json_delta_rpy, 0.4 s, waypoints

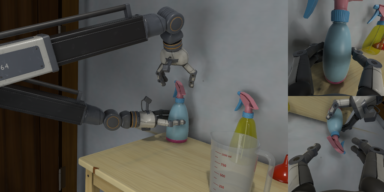R 781 -304 228, 51 21 -84, -37 93 0, 80, tips 0 -49 145, 12 48 147, -12 48 147. L 820 -285 84, 86 -51 0, -51 -86 1, 62, tips 0 44 145, 12 -34 146, -12 -37 146. Camera -58 -960 404, 70 68 -21, 70 -71 6

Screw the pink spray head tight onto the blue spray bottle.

{"right": {"position": {"x": 0.3, "y": -4.2, "z": -3.6}, "rotation": {"roll": -0.3, "pitch": 0.4, "yaw": 0.4}, "grip": 0.59, "thumb": {"thumb_x": 0.0, "thumb_y": 5.0, "thumb_z": 0.0}, "index": {"index_x": 0.0, "index_y": -4.0, "index_z": 0.0}, "middle": {"middle_x": 0.0, "middle_y": -4.0, "middle_z": 0.0}}, "left": {"position": {"x": -0.1, "y": 0.1, "z": 0.1}, "grip": 0.38, "thumb": {"thumb_x": 0.0, "thumb_y": -29.2, "thumb_z": -5.8}, "index": {"index_x": 0.0, "index_y": 22.5, "index_z": -5.8}, "middle": {"middle_x": 0.0, "middle_y": 22.4, "middle_z": -4.7}}}
